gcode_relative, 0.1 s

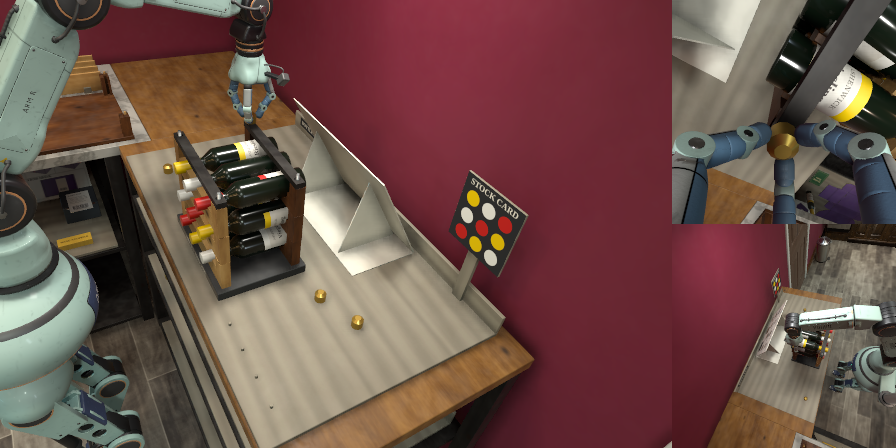R 521 113 301, 0 -1 -100, -100 0 0, 23, tips 0 -20 145, 16 9 144, -17 10 145. Base. Camera 121 -854 868, 44 62 -65, 86 -50 11

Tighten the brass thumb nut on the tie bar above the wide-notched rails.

G91 G1 X-0.3 Y-0.3 Z-0.1 A0.0 B0.0 C-3.3 S12.7
M100 (thumb) 0.0 7.9 -3.9
M100 (index) -9.4 -4.9 -4.9
M100 (middle) 13.0 -7.2 -5.0
